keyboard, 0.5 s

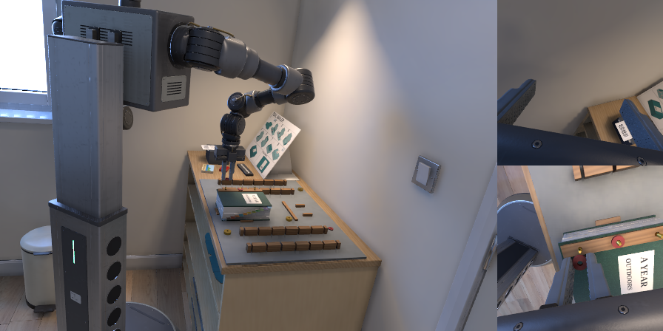R -21 520 1330, 0 100 0, 96 0 28, 18. L -435 217 1810, 19 49 85, 98 -2 -21, 110. Base. Camera 652, 4 33 94, 99 -12 0

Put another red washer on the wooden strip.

R> a1 f20 x17
